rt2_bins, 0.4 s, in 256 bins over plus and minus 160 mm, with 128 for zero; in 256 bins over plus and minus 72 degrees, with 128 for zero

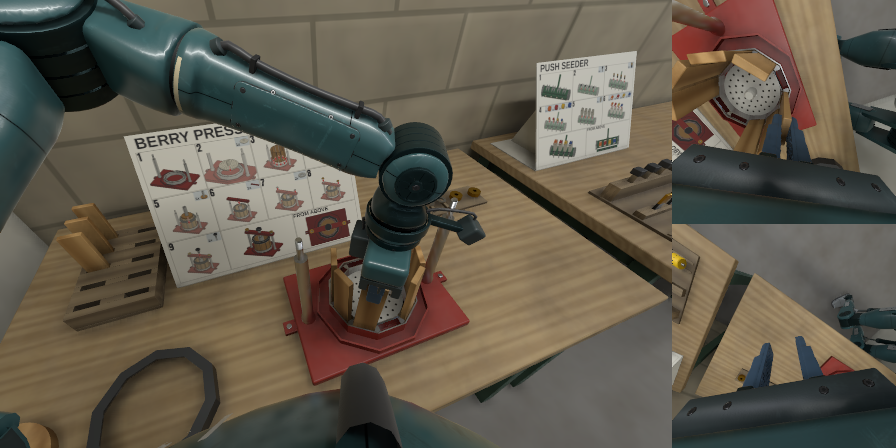R 455 -493 284, 0 0 -100, -95 31 0, 33. L 347 -32 146, 1 7 -100, -98 19 0, 9. Base. Head 5 43. Camera 112 7 492, 73 6 -68, 8 -100 0

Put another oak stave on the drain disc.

0 128 128 128 128 128 128 179 129 131 124 124 129 128 255 128 128 128 128 128
